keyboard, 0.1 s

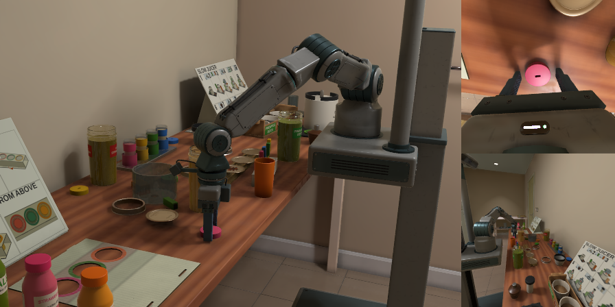R -33 554 1251, 0 100 0, 11 0 99, 72. Base. Camera 569, 1 28 96, 100 -3 0

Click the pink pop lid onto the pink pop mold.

> x34
